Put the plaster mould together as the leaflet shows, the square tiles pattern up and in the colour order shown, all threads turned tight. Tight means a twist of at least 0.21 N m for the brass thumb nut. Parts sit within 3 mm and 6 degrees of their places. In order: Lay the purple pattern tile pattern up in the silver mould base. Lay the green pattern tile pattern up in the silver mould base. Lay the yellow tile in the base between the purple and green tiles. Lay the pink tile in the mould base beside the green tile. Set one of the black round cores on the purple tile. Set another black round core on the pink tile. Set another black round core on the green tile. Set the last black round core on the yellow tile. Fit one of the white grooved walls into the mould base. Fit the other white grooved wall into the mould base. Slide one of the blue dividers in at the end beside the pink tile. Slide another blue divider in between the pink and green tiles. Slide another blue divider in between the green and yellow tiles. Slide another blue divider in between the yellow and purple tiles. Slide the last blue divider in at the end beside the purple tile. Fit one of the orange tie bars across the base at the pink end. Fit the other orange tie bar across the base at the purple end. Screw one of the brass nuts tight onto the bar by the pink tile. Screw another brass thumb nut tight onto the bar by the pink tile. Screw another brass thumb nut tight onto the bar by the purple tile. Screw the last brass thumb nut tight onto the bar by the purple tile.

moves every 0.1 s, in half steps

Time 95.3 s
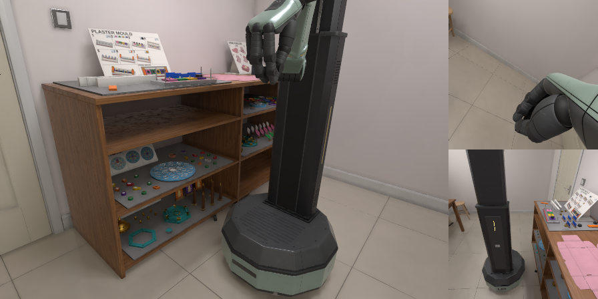C520 R528510399500600500424500435000t519549648i530561650m508562649r487549572e557509487

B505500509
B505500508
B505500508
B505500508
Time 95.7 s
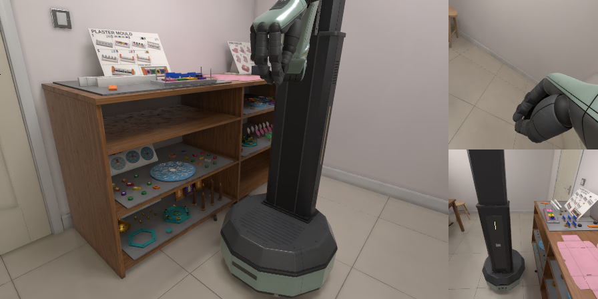C520 R530510396500600500425500433000t519549648i530561650m508562649r487549572e557509484

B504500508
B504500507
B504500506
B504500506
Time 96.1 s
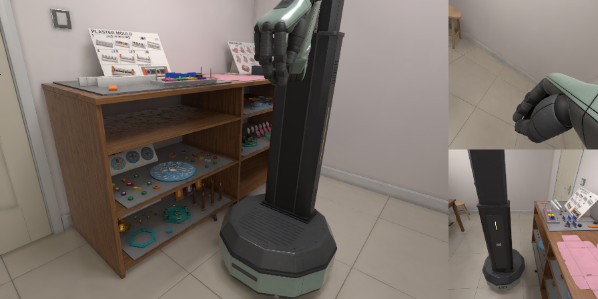C520 R532510393500600500427500432000t519549648i530561650m508562649r487549572e557509483

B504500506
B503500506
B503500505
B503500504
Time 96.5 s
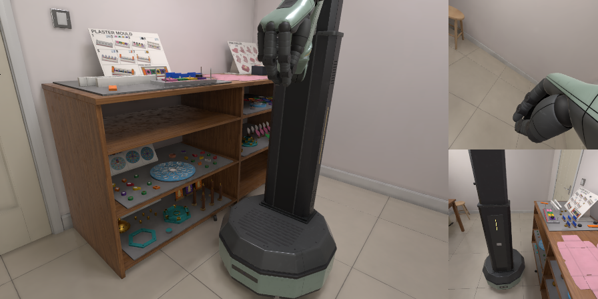C520 R533510392500600500428500431000t519549648i530561650m508562649r487549572e557509481

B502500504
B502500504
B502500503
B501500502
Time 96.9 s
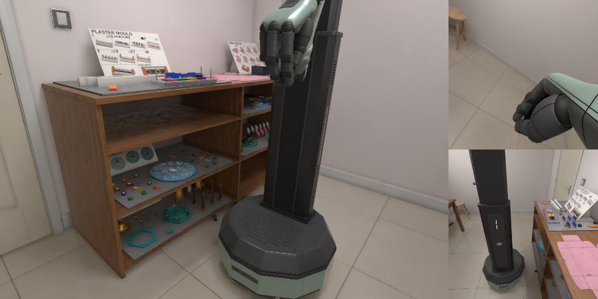C520 R534510391500600500429500430000t519549648i530561650m508562649r487549572e557509480

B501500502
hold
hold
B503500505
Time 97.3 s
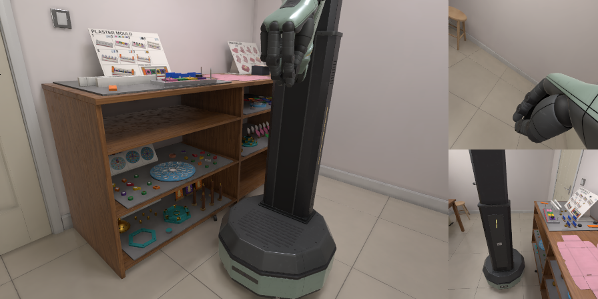C520 R534510390500600500429500430000t519549648i530561650m508562649r487549572e557509480

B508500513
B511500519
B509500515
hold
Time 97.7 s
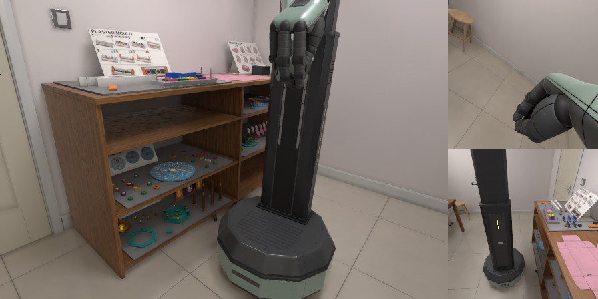C520 R538511385500600500432500427000t519549648i530561650m508562649r487549572e557509476

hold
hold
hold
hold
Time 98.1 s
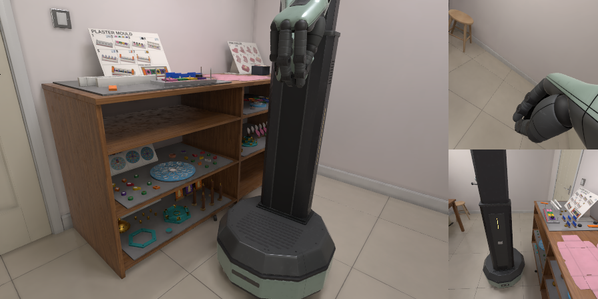C520 R538510386500600500432500427000t519549648i530561650m508562649r487549573e557509476

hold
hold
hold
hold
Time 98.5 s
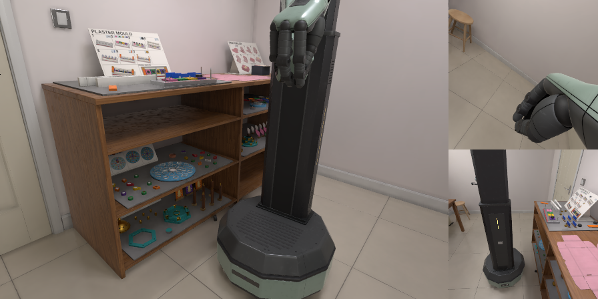C520 R538510386500600500432500427000t519549648i530561650m508562649r487549573e557509476

hold
B499500500
B494500499
B488500498
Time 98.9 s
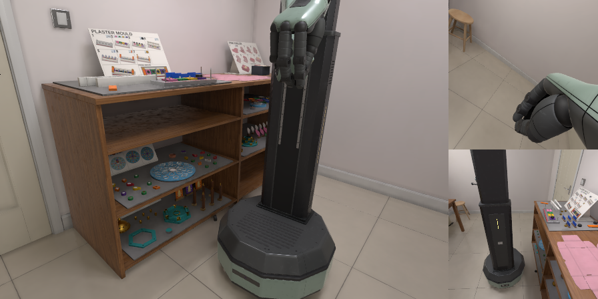C520 R539511387500600500432500427000t519549648i530561650m508562649r487549573e557509477

B481500497
B475500495
B469500493
B464500492
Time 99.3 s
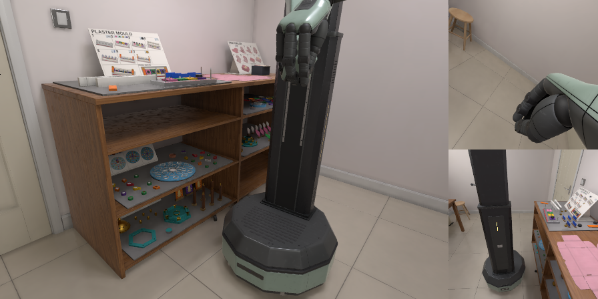C520 R544510397500600500431500428000t519549648i530561650m508562649r487549573e563509486

B459500492
B454500492
B449501491
B446501491
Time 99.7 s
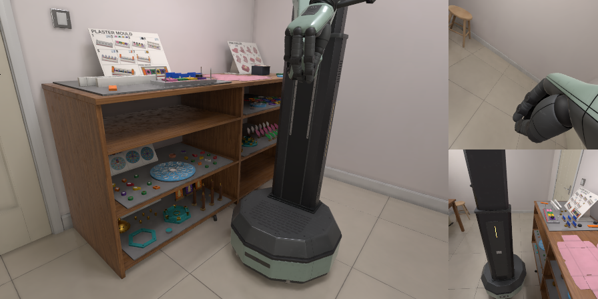C520 R552510415500600500429500430000t519549648i530561650m508562649r487549573e573509503

B443501492
B440500492
B438501491
B437501489
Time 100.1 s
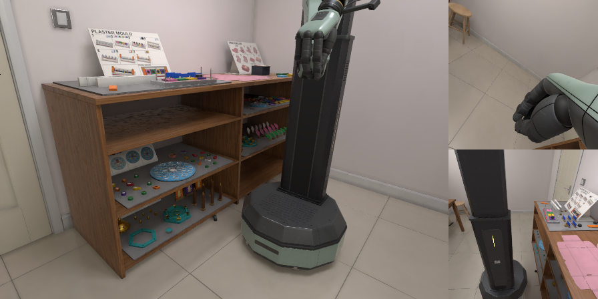C520 R564510438500600500427500432000t519549648i530561650m508562649r487549573e587509524

B436501491
B436500491
B437501490
B438501489
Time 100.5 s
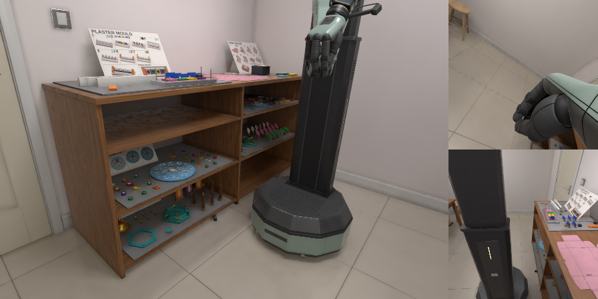C520 R578510461500600500425500434000t519549648i530561650m508562649r487549573e604509547

B440500492
B444500493
B447501490
B450501491
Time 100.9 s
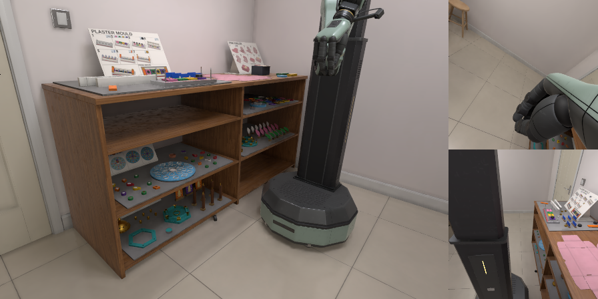C520 R590510481500600500423500436000t519549648i530561650m508562649r487549573e619509567

B454500494
B459500495
B465500494
B470500495
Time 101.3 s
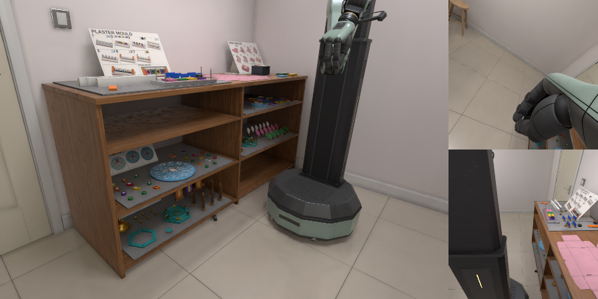C520 R600510495500600500422500437000t519549648i530561650m508562649r487549573e630509581

B476500496
B482500496
B489500498
B495500499
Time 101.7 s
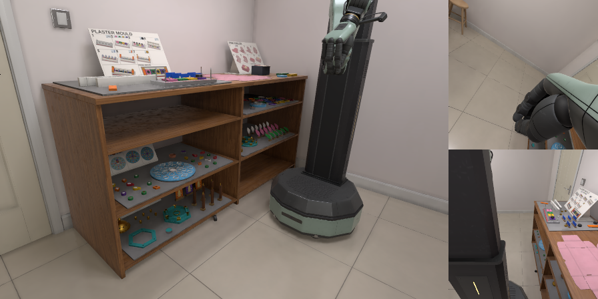C520 R604510501500600500422500438000t519549648i530561650m508562649r487549573e635509587

hold
hold
hold
hold
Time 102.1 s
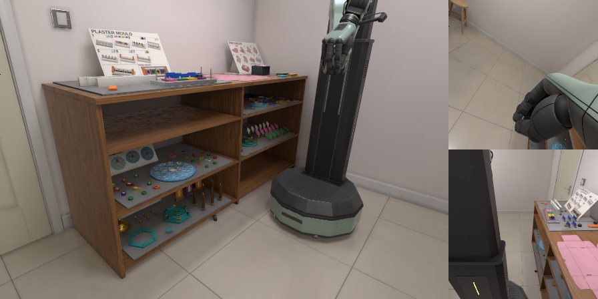C520 R603510500500600500422500438000t519549648i530561650m508562649r487549573e635509587

hold
R500502500
R498508499e500508500
R500516500e500516500
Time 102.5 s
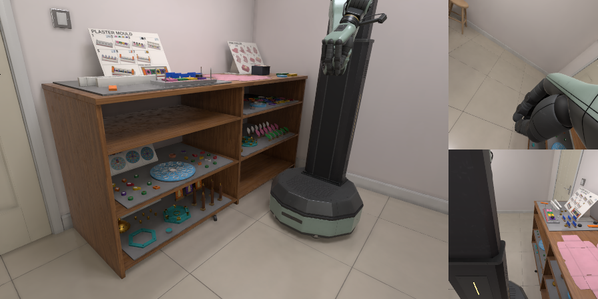C520 R603512500500600500422500438000t519549648i530561650m508562649r487549573e635509587

R500520500e500522500
R500526500e500528500
R500532500e500534500
R500538500e500538500
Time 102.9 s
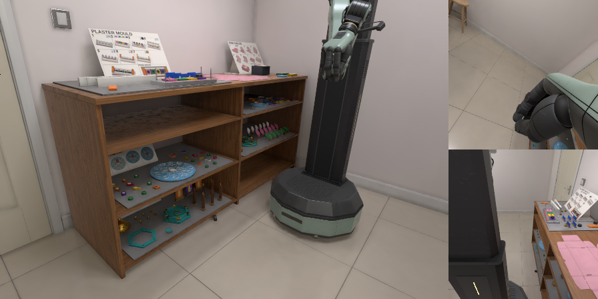C520 R603518500500600500422500438000t519549648i530561650m508562649r487549573e635516587

R500544500e501540503
R500550500e500542507
R500546500e501542505
R500540500e499540502
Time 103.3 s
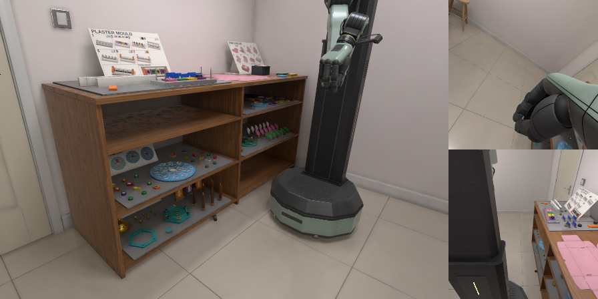C520 R603529500500600500422500438000t519549648i530561650m508562649r487549573e636525588

R500538500e500540500
R500538500e500540500
R500538500e500540500
R500540500e500540500
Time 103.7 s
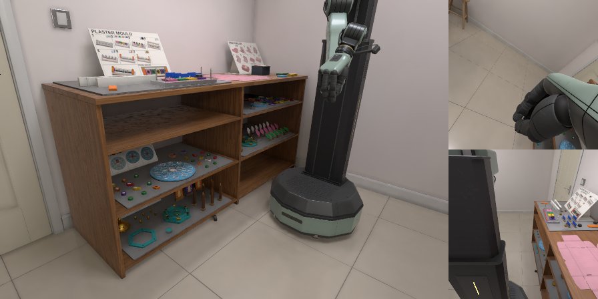C520 R603538500500600500422500438000t519549648i530561650m508562649r487549573e636533588

R500538500e500540500
R500538500e500540500
R500538500e500540500
R499538502e500540500
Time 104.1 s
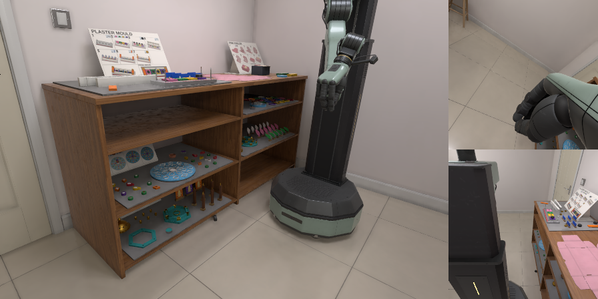C520 R603546500500600500422500438000t519549648i530561650m508562649r487549573e636542588

R499540502e500540500
R500540500e500540500
R500538500e500540500
R500538500e501540498
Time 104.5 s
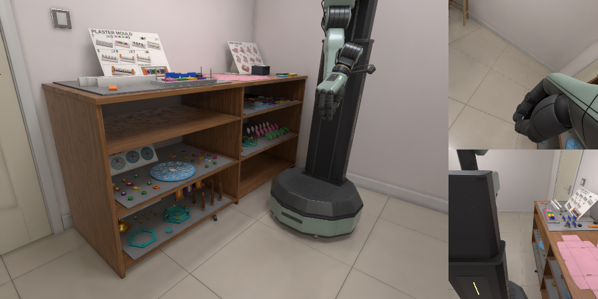C520 R603555501500600500422500438000t519549648i530561650m508562649r487549573e636551588

R500542500e500542500
R500542500e500542500
R500542500e500542500
R500540500e500542500
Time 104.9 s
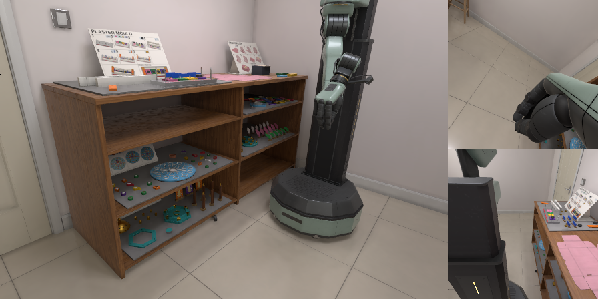C520 R603565500500600500422500438000t519549648i530561650m508562649r487549573e636561588

R500540500e500540500
R500538500e500540500
R500540500e500540500
R500540500e500540500
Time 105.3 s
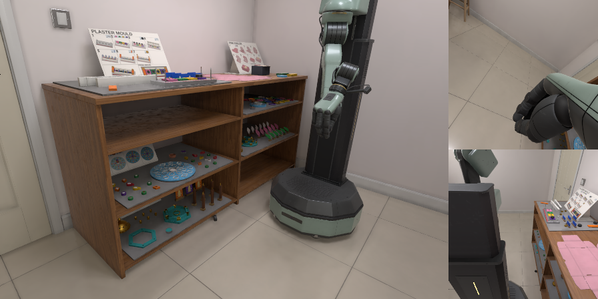C520 R603573500500600500422500438000t519549648i530561650m508562649r487549573e636570588

R500542500e500540500
R500540500e500540500
R500540500e500540500
R500540500e500540500
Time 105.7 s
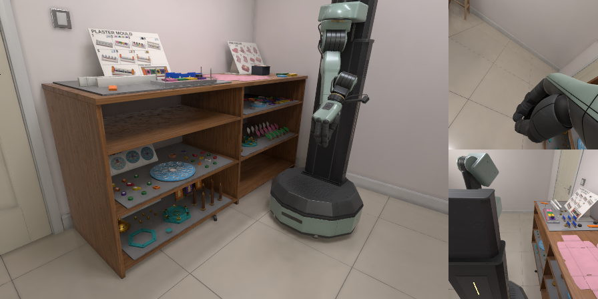C520 R603583500500600500422500438000t519549648i530561650m508562649r487549573e636578588

R500540500e500540500
R500540500e500540500
R500538500e500540500
R500536500e501540498
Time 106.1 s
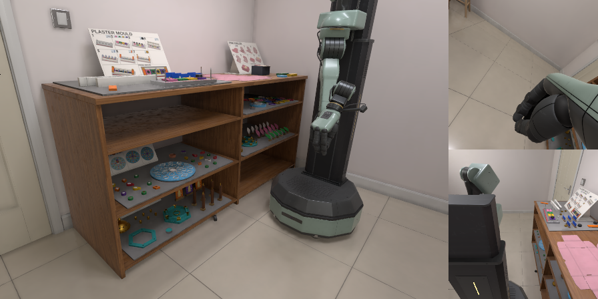C520 R603591500500600500422500438000t519549648i530561650m508562649r487549573e636587588

R500540500e500540500
R500542500e500540500
R500540500e500540500
R500538500e500540500
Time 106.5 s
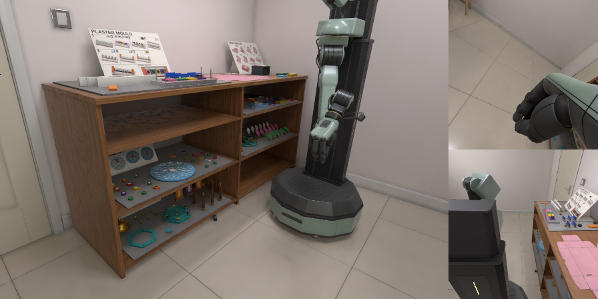C520 R603600500500600500422500438000t519549648i530561650m508562649r487549573e636596588

R500538500e500540500
R500536500e499540497
R500532500e499540495
R500526500e500534493
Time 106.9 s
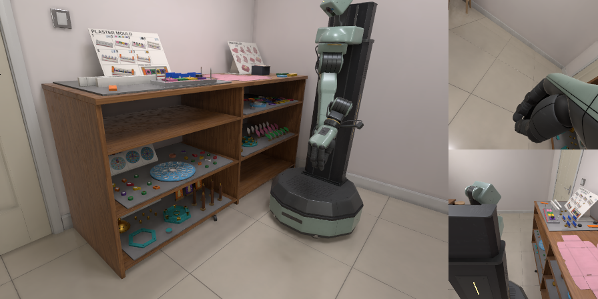C520 R603608500500600500422500438000t519549648i530561650m508562649r487549573e636605588

R500520500e499524497
R500514500e500514500
hold
hold
hold
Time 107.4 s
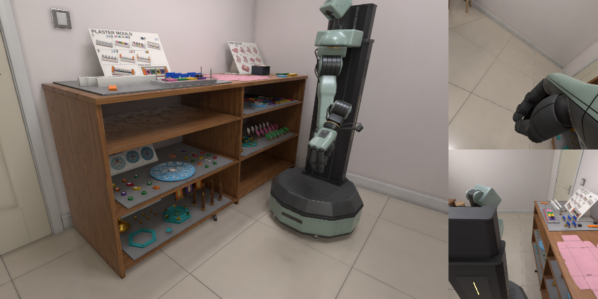C520 R603610500500600500422500438000t519549648i530561650m508562649r487549573e635609587

R500506500
R500512500e500512500
R500520500e500524500
R500530500e500532500
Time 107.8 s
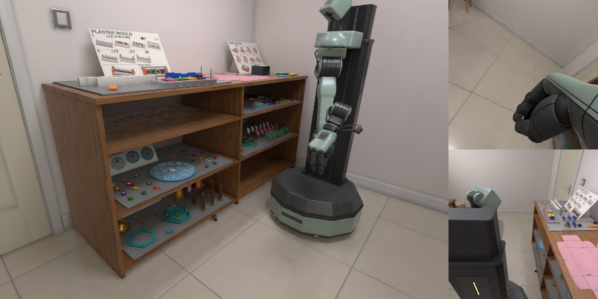C520 R603613500500600500422500438000t519549648i530561650m508562649r487549573e635611587

R500538500e499538502
R499548502e500542504
R500552500e500544507
R500546500e501542503
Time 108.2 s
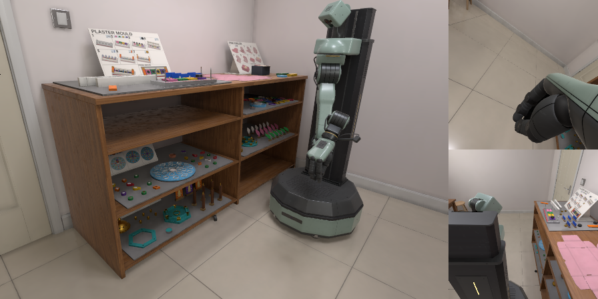C520 R603623500500600500422500438000t519549648i530561650m508562649r487549573e636620588

R500542500e501542503
R500538500e500540500
R500538500e500540500
R500540500e500540500
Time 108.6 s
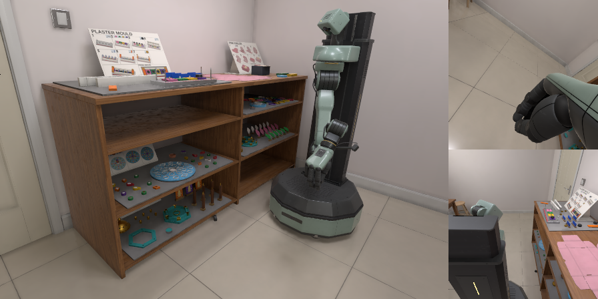C520 R603632500500600500422500438000t519549648i530561650m508562649r487549573e636629588

R500540500e500540500
R500540500e500540500
R500538500e500540500
R500540500e500540500
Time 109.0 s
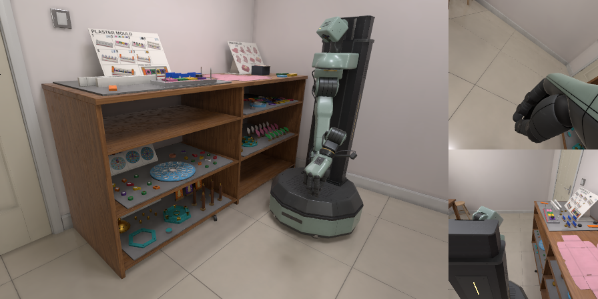C520 R603641500500600500422500438000t519549648i530561650m508562649r487549573e636638588

R500538500e500540500
R500540500e500540500
R500540500e500540500
R500540500e500540500
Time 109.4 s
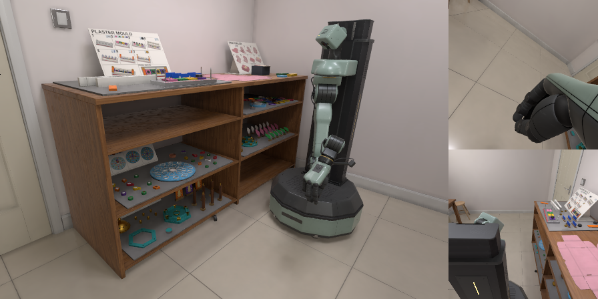C520 R603650500500600500422500438000t519549648i530561650m508562649r487549573e636647588

R500538500e500540500
R500538500e500540500
R500540500e500540500
R500540500e500540500
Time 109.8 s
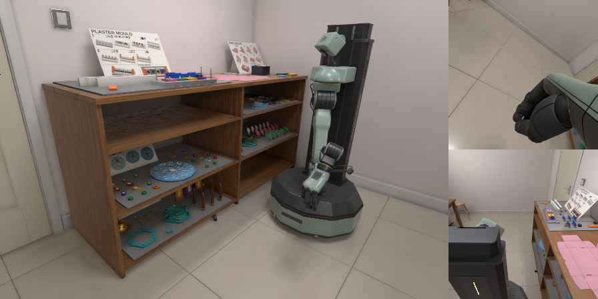C520 R603659500500600500422500438000t519549648i530561650m508562649r487549573e636656588

R500538500e500540500
R500534500e499538497
R500526500e498536492
R500516500e499524495
